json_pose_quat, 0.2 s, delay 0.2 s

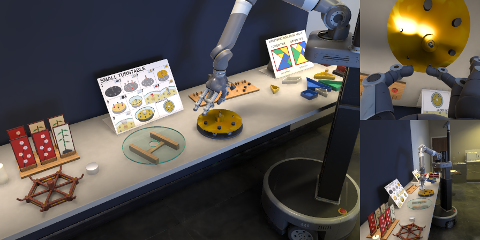R 549 328 102, 8 2 -100, 39 92 5, 27, tips 0 -27 157, 30 120 161, 0 24 160, -30 119 162. Base. Camera 79 1804 972, 35 -77 -53, -92 -40 -4
{"arm": {"position": [0.549, 0.328, 0.102], "rotation": [0.039, 0.201, 0.979, 0.017], "gripper": 0.027, "thumb": [0.000, -0.027, 0.157], "index": [0.030, 0.120, 0.161], "middle": [0.000, 0.024, 0.160], "ring": [-0.030, 0.119, 0.162]}, "base": [0.000, 0.000, 0.000]}

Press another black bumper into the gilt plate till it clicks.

{"arm": {"position": [0.534, 0.219, 0.102], "rotation": [0.022, 0.463, 0.886, 0.013], "gripper": 0.028, "index": [0.030, 0.123, 0.158], "ring": [-0.030, 0.124, 0.157]}}
